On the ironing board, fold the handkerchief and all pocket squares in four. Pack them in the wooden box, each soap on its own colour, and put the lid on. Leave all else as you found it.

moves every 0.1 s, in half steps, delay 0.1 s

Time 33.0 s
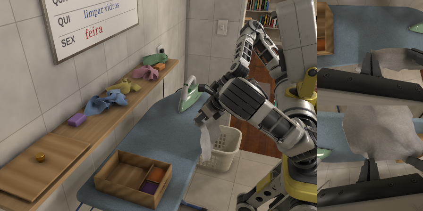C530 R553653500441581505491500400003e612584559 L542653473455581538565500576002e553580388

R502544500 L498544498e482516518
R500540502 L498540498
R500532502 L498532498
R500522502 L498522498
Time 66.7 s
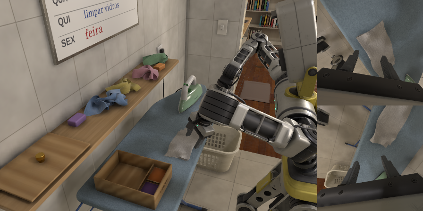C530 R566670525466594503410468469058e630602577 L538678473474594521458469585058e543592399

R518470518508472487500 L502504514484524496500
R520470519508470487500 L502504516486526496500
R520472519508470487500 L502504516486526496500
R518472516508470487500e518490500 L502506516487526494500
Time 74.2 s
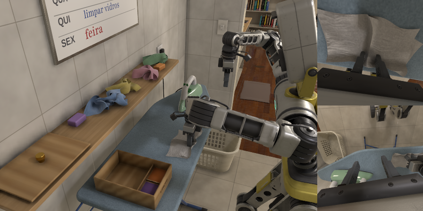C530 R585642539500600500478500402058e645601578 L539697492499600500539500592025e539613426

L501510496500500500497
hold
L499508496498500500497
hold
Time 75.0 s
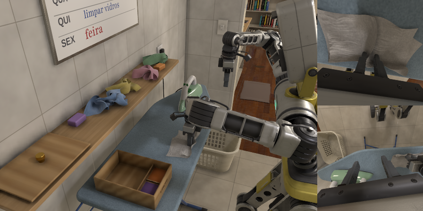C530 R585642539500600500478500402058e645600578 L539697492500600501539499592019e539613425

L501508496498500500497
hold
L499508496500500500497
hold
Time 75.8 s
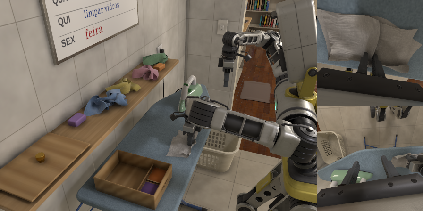C530 R585642539500600500478500402058e645600578 L539697492500600501538499592011e539614425

hold
L499510496498500500497
hold
hold
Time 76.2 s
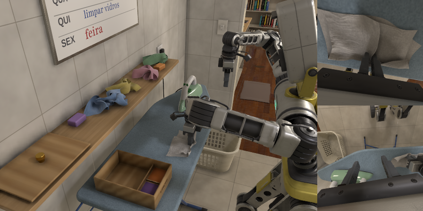C530 R585642539500600500478500402058e645601578 L539697492499600501538500592008e539613426

L499508496
hold
hold
L501510496
hold
hold
L499508496
hold
hold
L501510496
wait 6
L501508496
hold
hold
hold
hold
L500498498
L498494498
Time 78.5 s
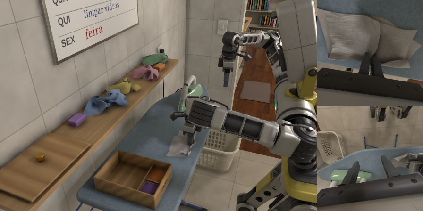C530 R585642539500600500478500402058e645601578 L539697492499600501538500592007e539613425

L498486500500502500495
L498474500
L500466502
L499464504498500498500
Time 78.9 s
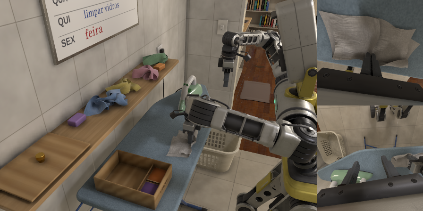C530 R584642539500600500478500402058e645601578 L539693492499600500539500592002e539612425

L497466504
L497466504
L496466503
L496466503
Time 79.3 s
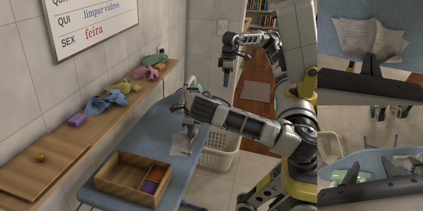C530 R584642539500600500478500402058e645600578 L538686493500600499539500592002e539608424

L497466506
L499466508
L499466510
L496468514
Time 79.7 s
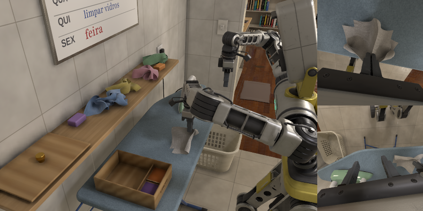C530 R584642539500600500478500402058e645600578 L538678494500600499539500592002e540605424

L496468514
L498468516
L498470514
L498474514
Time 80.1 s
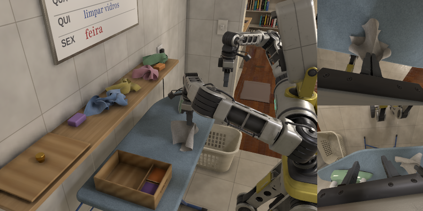C530 R584642539500600500478500402058e645600578 L537671497500600499539500592002e542603426

L498480512
L499486510
L497492504
hold
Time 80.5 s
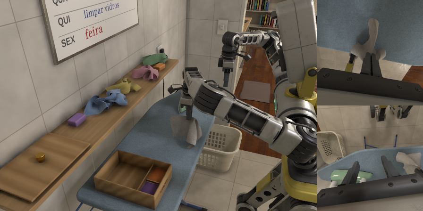C530 R585642539500600500478500402058e645600578 L537666499501600499539500592002e543602428

hold
hold
hold
hold
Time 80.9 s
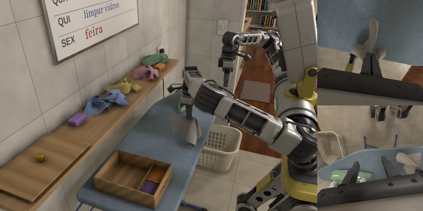C530 R585642539500600500478500402058e645601578 L537666499500600499539500592002e543602428

hold
hold
hold
hold
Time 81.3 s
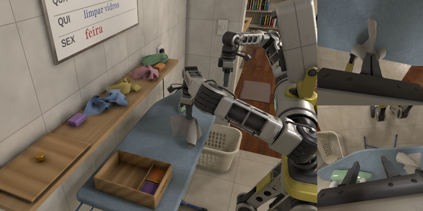C530 R585642539500600500478500402058e645601578 L537666499500600499539500592002e543602428

hold
hold
hold
hold
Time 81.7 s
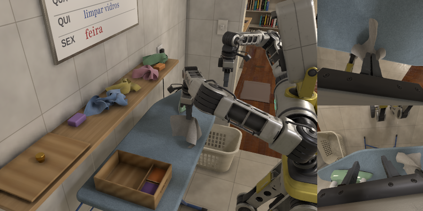C530 R585642539500600500478500402058e645601578 L537666499500600499539500592002e543602428

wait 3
L496498497504500501500
L491498493508500499500e495494479
L488498486510500497500
L484498482511500495500
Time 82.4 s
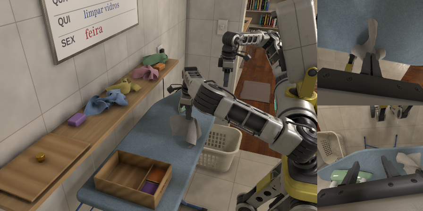C530 R585642539500600500478500402058e645600578 L536666499501600502539498592002e542601426

L485502478513500494500
L485508474513500494500
L483510474511500495500
L483512474509500495500
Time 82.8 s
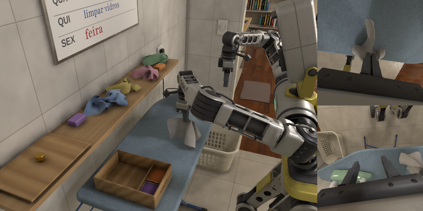C530 R584642539500600500478499402058e645601578 L532666494505599511539488591002e539603417

L485514474509500495500
L487514474510500497500
L487514474510500497500
L487516474509500495500
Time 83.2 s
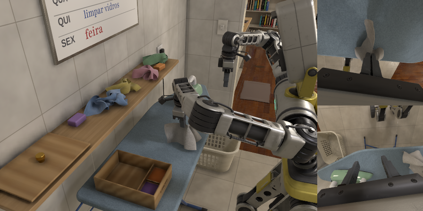C530 R584642539500600500478499402058e645601578 L529669488508598519538480590002e537606408

L485520476509500495500
L487522478508500497500
L489520478508500497500
L489520478508500497500
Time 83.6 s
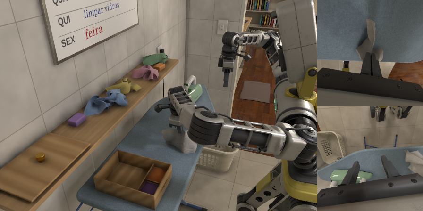C530 R584642539500600500478499402058e645601578 L526673483511596525537473589002e536610399

L489524478508500497500
L488526480508500497500
L490526483508500497500e501516476
L490526483508500497500
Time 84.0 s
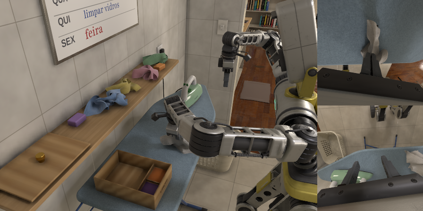C530 R585642539500600500478499402058e645601578 L523678478513594531537466587002e536615393

L490528483506500497500
R500500500 L492530485506500497500
L494530487506500497500
L496530487
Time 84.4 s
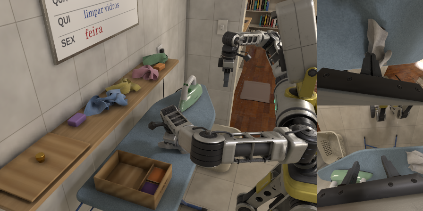C530 R584642539500600500478500402058e645601578 L521685475515592537536460585002e536619388

L495530489504500499500
L495528491504500499500
L497522494
L499514496502500500500
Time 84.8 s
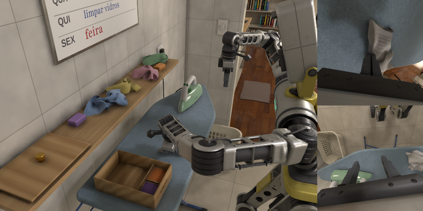C530 R585642539500600500478500402058e645601578 L520691473517590540535457583002e536624385

L498508498
hold
L500500500
hold
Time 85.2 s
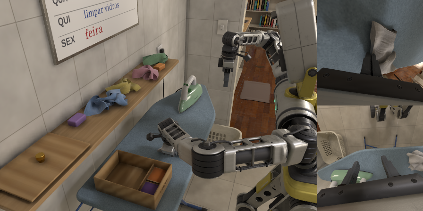C530 R585642539500600500478500402058e645601578 L520693472517590540535456583002e536625385

L500500500500500500540
L500500500500500500540
L500500500500500500537
hold
L500498500
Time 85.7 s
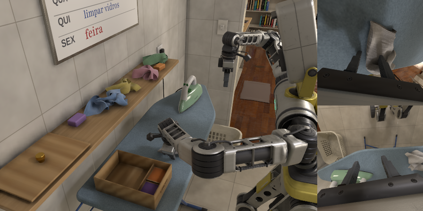C530 R585642539500600500478500402058e645601578 L520693472516590540535456583044e536625385

L499492496
L497484490
L496474485
L494468485
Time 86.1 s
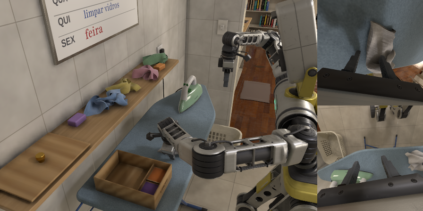C530 R585642539500600500478500402058e645601578 L520691471516590540535456583050e537624383

L495470489
L496474499496498499500
L496482512490494501500e495474526
L497486526484490502500
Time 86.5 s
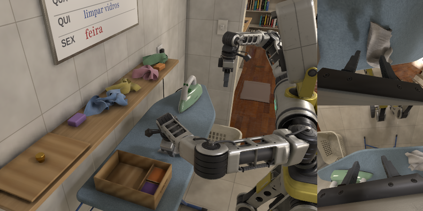C530 R585642539500600500478500402058e645601578 L519685469516590540535457583050e537622382

L497490536475486503500
L495492542471482504500
L494494544471480506500
L496496544473480507500
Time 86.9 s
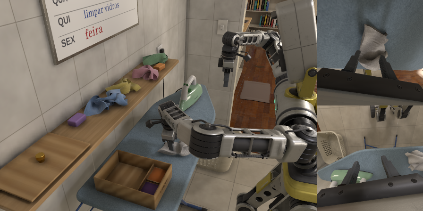C530 R585642539500600500478500402058e645601578 L518682476511596525527473592050e535615395

L497502540477482505500
L495508536479484505500
L496516530483484506500
L497520526487486506500
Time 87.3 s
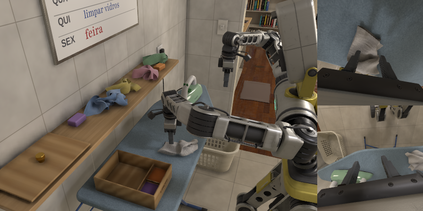C530 R585642539500600500478500402058e645601578 L517683485504600508514491599050e536612413

L497518520491490505500
L498514516494492503500
L499508508
hold
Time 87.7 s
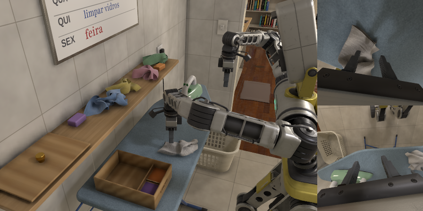C530 R585642539500600500478500402058e645601578 L517687489500600500505500600050e538613423

L500500500500500500500
hold
L500504500
L498518500
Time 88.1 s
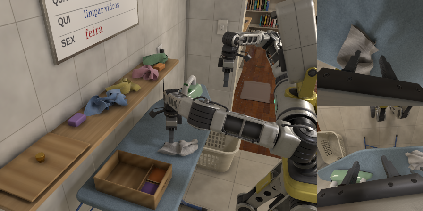C530 R585642539500600500478500402058e645601578 L516687490500600500505500600050e538614423

L498532502
L497540504
L496538503
L498522502
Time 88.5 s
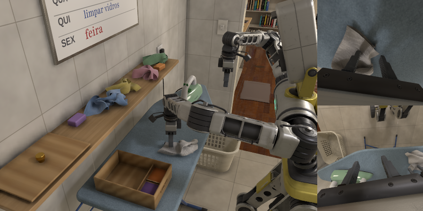C530 R585642539500600500478500402058e645601578 L516694490500600500505500600050e538617425

L500508500
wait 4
L500500500
L500502500
L500504500
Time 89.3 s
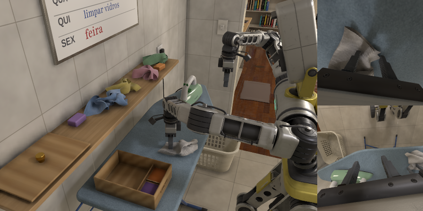C530 R585642539500600500478500402058e645601578 L516696490500600500505500600050e538619425

L500504500
hold
L500502500
hold
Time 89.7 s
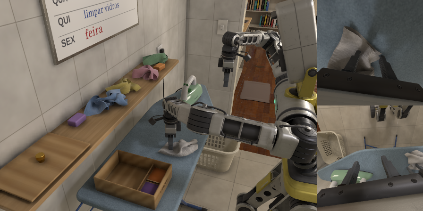C530 R585642539500600500478500402058e645601578 L516696490500600500505500600050e538619425

L500502500
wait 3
L500502500500500500497
hold
L500504500
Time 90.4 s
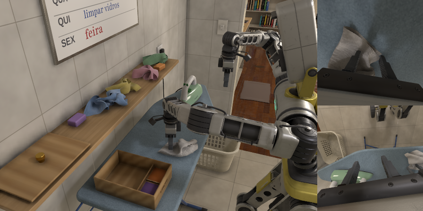C530 R585642539500600500478500402058e645601578 L516697490500600500505500600047e538619425

L500504500500500500497
hold
L500504502500500500497
hold
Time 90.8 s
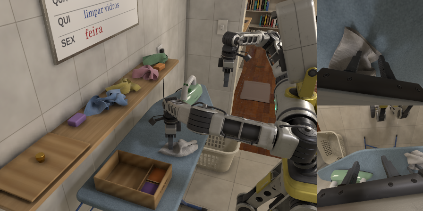C530 R585642539500600500478500402058e645601578 L516697490500600500505500600042e538620425

L500504500502500500497
hold
L500506500500500498497
hold
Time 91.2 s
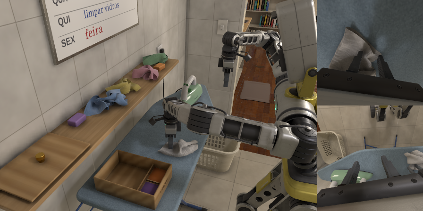C530 R585642539500600500478500402058e645601578 L516697490500600500505500600036e538619425

L500504500500500500497
hold
L500504500500500500497
hold
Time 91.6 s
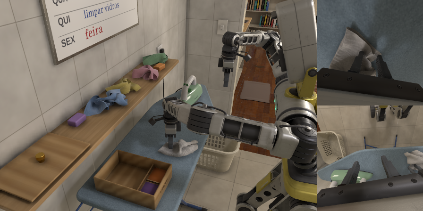C530 R585642539500600500478500402058e645601578 L516697490500600500505500600031e538620425

L500504500500500500497
hold
L500506500500500500497
hold
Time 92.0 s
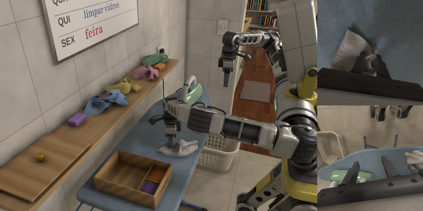C530 R585642539500600500478500402058e645601578 L516697490500600500505500600026e538620425

L500504500500500498497
hold
L500506500500500500497
hold
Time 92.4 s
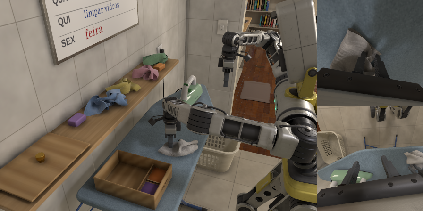C530 R585642539500600500478500402058e645601578 L516697490500600500505500600023e538620425

L502506500500500500497
hold
L500504500500500500497
hold
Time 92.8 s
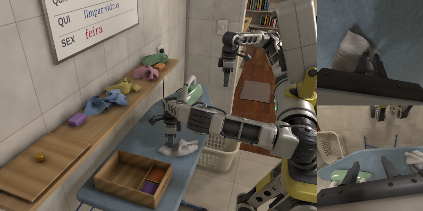C530 R585642539500600500478500402058e645601578 L516697490500600500504500600016e538620425

L500504500500500498497
hold
L500504500500500500497
hold
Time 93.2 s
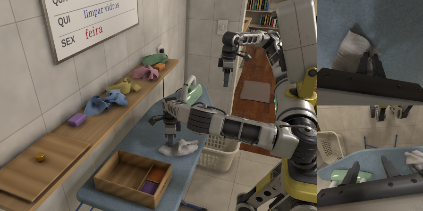C530 R585642539500600500478500402058e645601578 L516697490500600500504500600011e538620425

L502506500500502500497
hold
L500504500500500500497
hold
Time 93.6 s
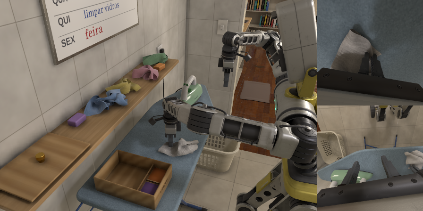C530 R585642539500600500478500402058e645601578 L516697490500600500505500600002e538620425

hold
L500506500
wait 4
L500504500
hold
hold
L500506500
hold
hold
hold
L502496500500498500500
L502490500500496500500
L502482502500492500500
L504472503500490500500
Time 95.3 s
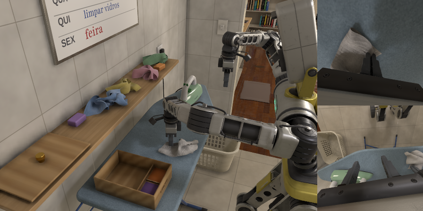C530 R585642540500600500478500402058e645601578 L516696490500600500503500600002e538619425

L506464503500490500500
L506464503500488498500
L505464505500488498500
L503462504500488500500
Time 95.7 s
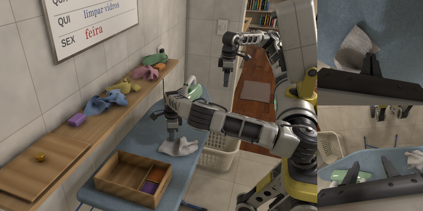C530 R585642539500600500478500402058e645601578 L517690491500600500496500600002e538615425

L505462505500488500500
L506464503500488500500
L506466503500488500500
L504468503500488500500
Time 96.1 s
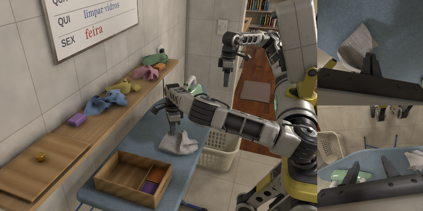C530 R585642539500600500478500402058e645601578 L518681492501600500486500599002e539611424

L504476503500492500500
L502484502500494500500
hold
L500498500
